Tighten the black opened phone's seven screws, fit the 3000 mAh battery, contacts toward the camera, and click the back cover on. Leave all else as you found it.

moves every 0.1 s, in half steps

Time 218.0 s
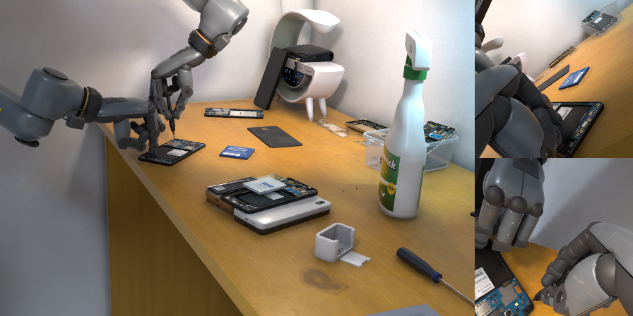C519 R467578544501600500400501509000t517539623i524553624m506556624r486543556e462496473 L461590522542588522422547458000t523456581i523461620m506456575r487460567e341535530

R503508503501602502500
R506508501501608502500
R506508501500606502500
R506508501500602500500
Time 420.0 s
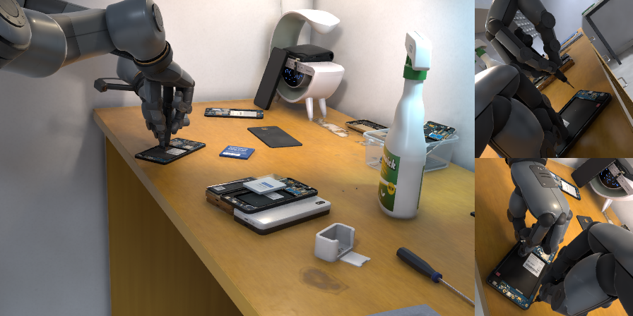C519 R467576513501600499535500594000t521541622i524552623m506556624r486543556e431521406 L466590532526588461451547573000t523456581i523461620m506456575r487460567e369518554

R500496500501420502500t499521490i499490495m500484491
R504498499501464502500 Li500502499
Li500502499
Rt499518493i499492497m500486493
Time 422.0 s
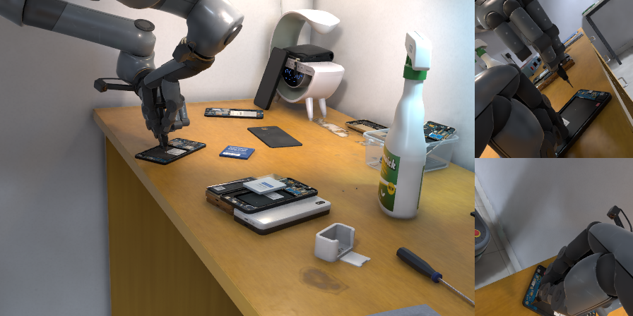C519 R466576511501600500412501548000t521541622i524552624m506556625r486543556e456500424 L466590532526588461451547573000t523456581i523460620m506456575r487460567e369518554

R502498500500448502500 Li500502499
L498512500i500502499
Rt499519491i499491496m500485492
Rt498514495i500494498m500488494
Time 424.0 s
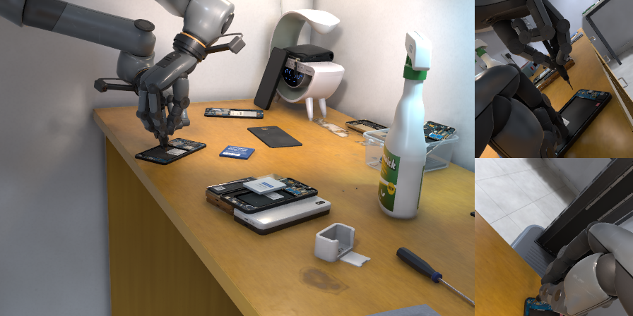C519 R468576510500600501419500441000t521541622i524552624m506556625r486543556e456496452 L466590532526588461451547573000t523456581i523459621m506456575r487460567e369518554

R510502500499382498500i499490495e502468542 Li500503498
R507502504498390500500e506466526
R506502501498430500500e505478512
R502502500500474500500 Li500503498
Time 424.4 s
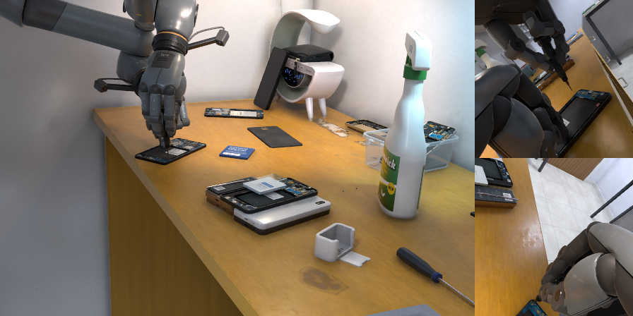C519 R469576510500600500480500402000t521541622i524552623m506556624r486543556e456491458 L466590532526588461451547573000t524456581i523459620m506456575r487460567e369518554

R502502500500496500500 Li500504498
R502502500t499515494i499494498m500487494
Rt498514494m500488494 L498514501i500504498
Li500504498
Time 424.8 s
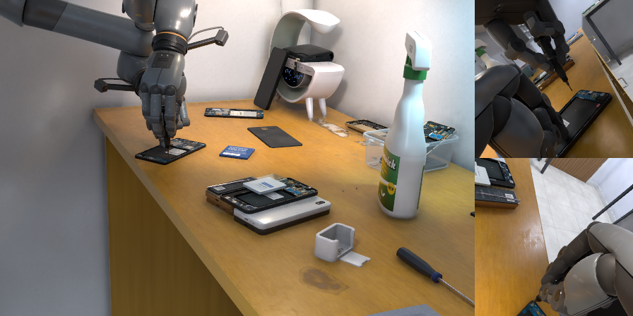C519 R469576510500600500481500402000t520540622i524552624m506557625r486543556e456490458 L466590532526588461451547573000t524456581i523461620m506456575r487460567e369518554

Ri500495498m500487493 Li500505498
L498512501
hold
hold
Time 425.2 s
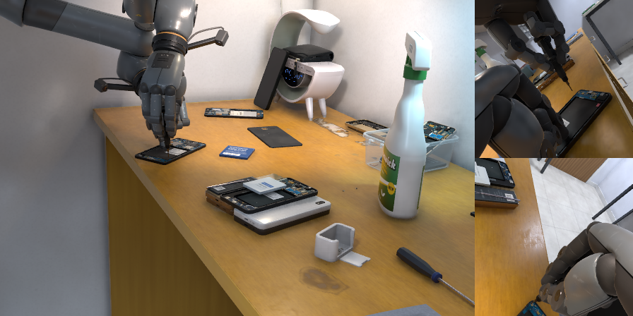C519 R469576510500600500481500402000t520540622i524552624m506556625r486543556e456491458 L466590532526588461451547573000t523456581i523460620m506456575r487460567e369518554

hold
hold
Li500504497
Li500504498
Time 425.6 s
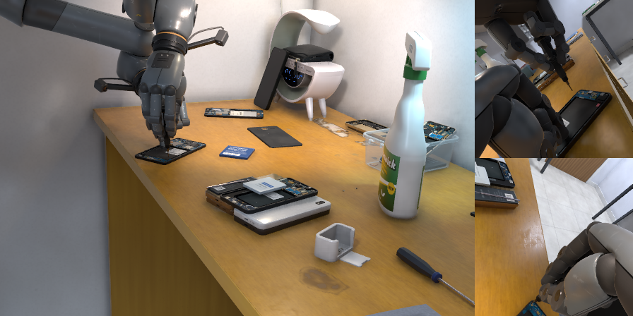C519 R469576510500600500481500402000t520540622i524552624m506556625r486543556e456491458 L466590532526588461451547573000t523456581i523461620m506456575r487460567e369518554

hold
hold
Li500503498
hold
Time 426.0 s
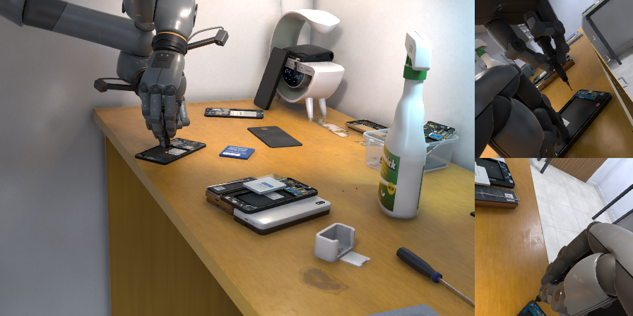C519 R469576510500600500481500402000t520540622i524552624m506556625r486543556e456491458 L466590532526588461451547573000t523456581i523460621m506456575r487460567e369518554

Li500503498
hold
R500502500
R496504499
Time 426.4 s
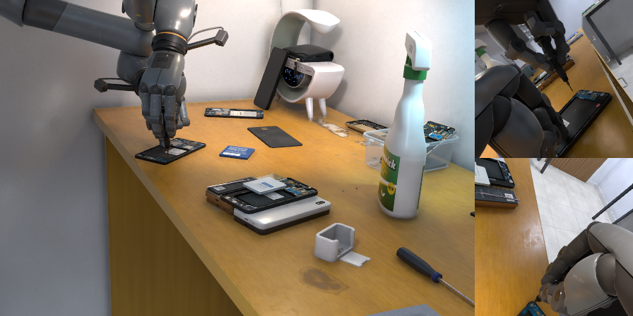C519 R469576510500600500481500402000t520540622i524552624m506556625r486543556e456491458 L466590532526588461451547573000t523456581i523461620m506456575r487460567e369518554

R495508497
R497508497 Li500503498
R498508500
R500508500 Li500503498
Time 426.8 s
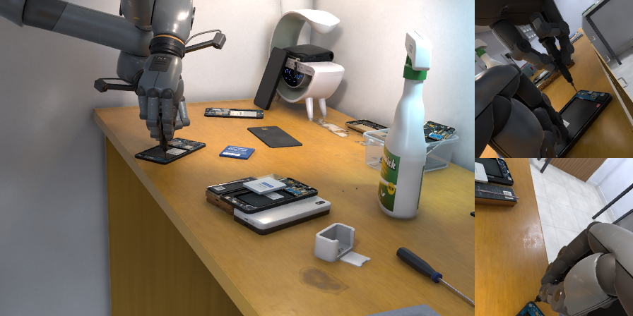C519 R468578509500600500481500402000t520540622i524552624m506556625r486543556e456491457 L466590532526588461451547573000t524456581i523461619m506456575r487460567e369518554

R500506500 Li500504498
hold
Li500504498
Li500504498
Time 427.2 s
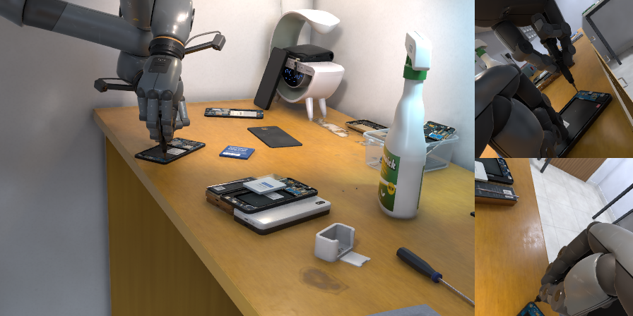C519 R468578509500600500481500402000t520540622i524552624m506556625r486543556e456492458 L466590532526588461451547573000t524456581i523462619m506456575r487460567e369518554

Li500504498
hold
Li500504498
hold
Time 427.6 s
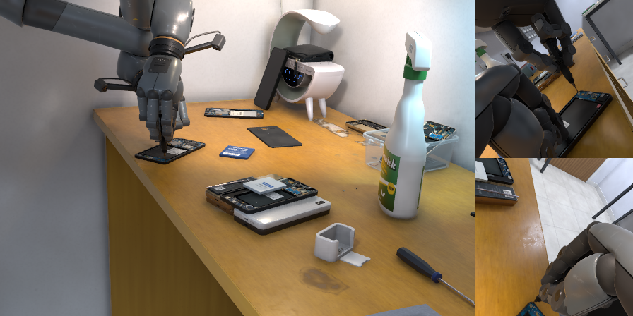C519 R468578509500600500481500402000t520540622i524552624m506556625r486543556e456492458 L466590532526588461451547573000t523456581i523462619m506456575r487460567e369518554

hold
hold
hold
hold
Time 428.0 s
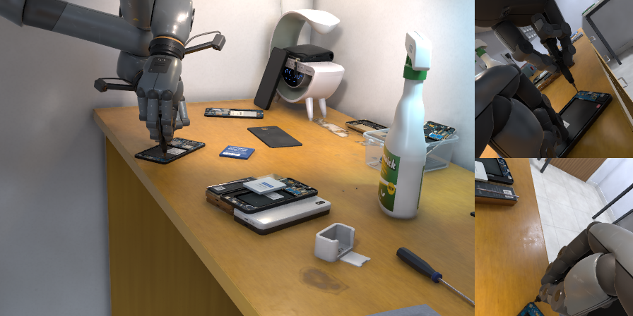C519 R468578509500600500481500402000t520540622i524552624m506556625r486543556e456492458 L466590532526588461451547573000t523456581i523462619m506456575r487460567e369518554

Li500503498
hold
hold
Li500503499
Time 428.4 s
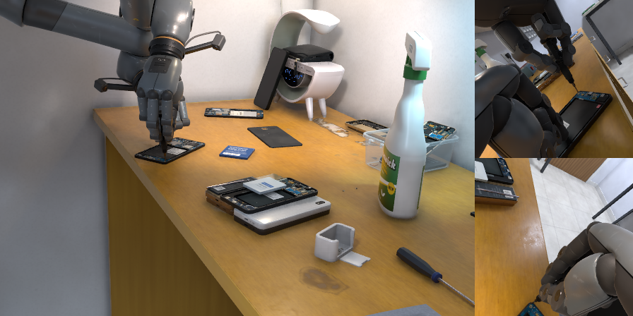C519 R468578509500600500481500402000t520540622i524552624m506556625r486543556e456492458 L466590532526588461451547573000t523456581i523462619m506456575r487460567e369518554

hold
hold
hold
Li500503498
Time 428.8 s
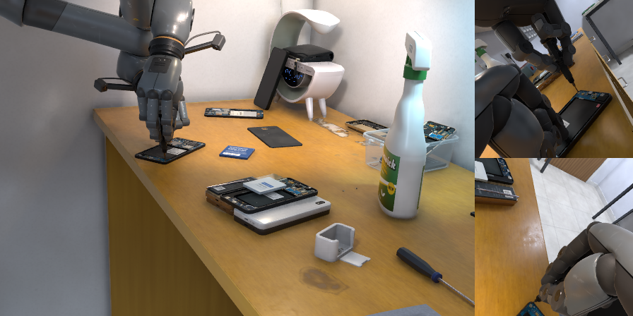C519 R468578509500600500481500402000t520540622i524552624m506556625r486543556e456492458 L466590532526588461451547573000t523457581i523462620m506456575r487460567e369518555

Li500503498
R502500500 Li500502499
R502496500
R500496502
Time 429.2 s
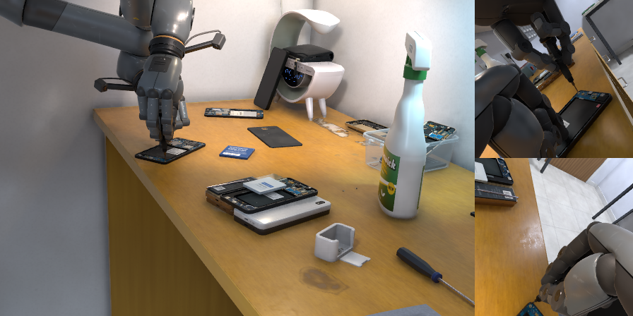C519 R468578509500600500481500402000t520540622i524552624m506556625r486543556e456491457 L466590532526588461451547573000t523456581i523461620m506456575r487460567e369518554

hold
Li500502499
R501506502
R501508502 Li500502499
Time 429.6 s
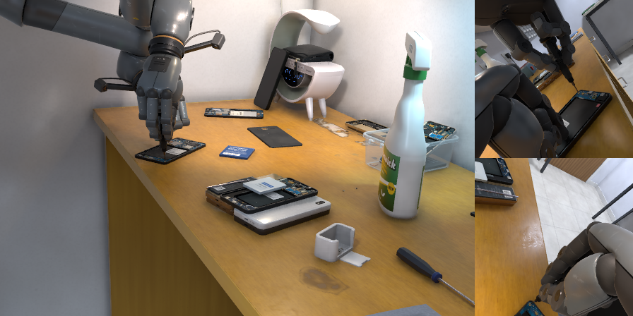C519 R468578509500600500481500402000t520540622i524552624m506556625r486543556e456491458 L466590532526588461451547573000t523456581i523461620m506456575r487460567e369518554

Li500501499
R502504500t499516494i500494498m500486493
Rt499518492i499493497m500485492
Rt500521490i499491496m500484491
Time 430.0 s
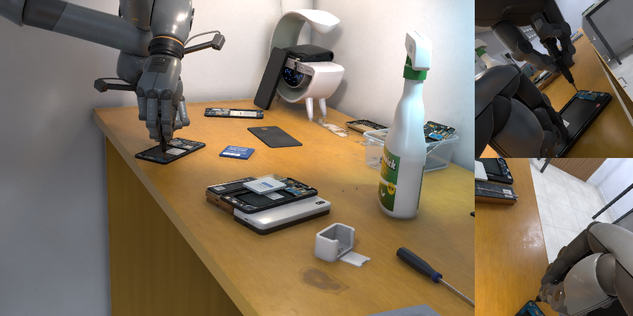C519 R468578509500600500481500402000t521540622i524552624m506556625r486543556e456492458 L466590532526588461451547573000t523456581i523461620m506456575r487460567e369518554

Rt500522490
Ri499490495 Li500502499
Rt500521490
Li500503499
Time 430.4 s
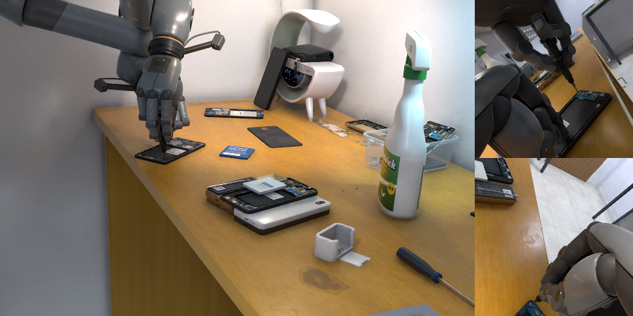C519 R468578509500600500481500402000t521541622i524552623m506556624r486543556e456492458 L466590532526588461451547573000t524456581i523461619m506456575r487460567e369518554

hold
R500506500500516500500
R498506500500546500500
R498508500500576500500
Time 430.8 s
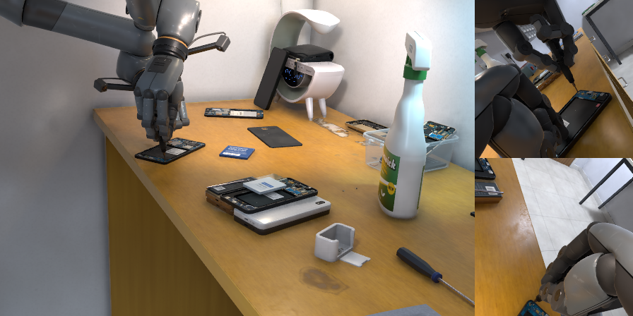C519 R467578509500600500460500408000t521541622i524552623m506556624r486543556e456493458 L466590532526588461451547573000t523456581i523461620m506456575r487460567e369518554

R498508501501600502500
R498508501501614502500e506514465
R497508503500618502500e511512447 Li500502499
R499508504500618502500e511514429
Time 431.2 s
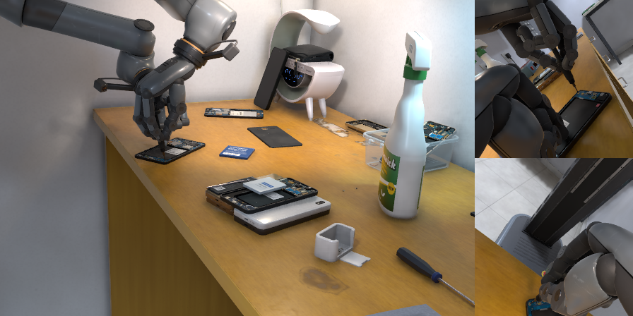C519 R466578510501600500406501466000t521541622i524552623m506556624r486543556e457495451 L466590532526588461451547573000t523456581i523461620m506456575r487460567e369518555

R499508504501618502500e509516410
R501508504501618502500e504514398
R503508505501618502500e498512395
R505508505500618500500 Li500501499
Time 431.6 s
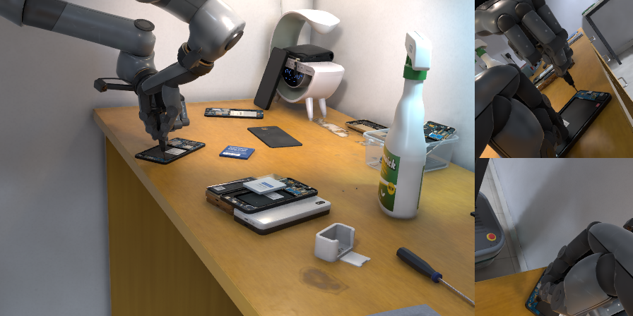C519 R465579512501600500413501550000t521541622i524552623m506556624r486543556e458498430 L466590532526588461451547573000t523456581i523461620m506456575r487460567e369518554

R505508505500618500500
R505510503501612502500
R505510503503600503500e464524426
R506508501502592500500e451544439 Li500502499
